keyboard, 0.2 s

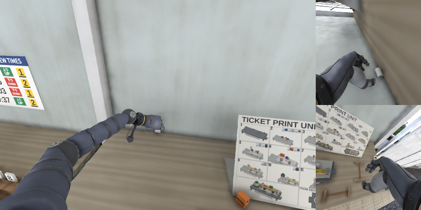R 493 277 60, 0 100 0, 68 0 73, 36, tips 15 21 125, 23 72 125, 6 73 125, -10 40 66, -21 39 59. L -7 506 726, 16 66 73, -98 0 22, 29, tips 15 -16 124, 15 -77 125, 6 -43 74, -10 -40 66, -21 -39 60. Base. Head 38 26. Camera 1410, 0 45 90, 100 1 0

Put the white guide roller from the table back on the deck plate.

-
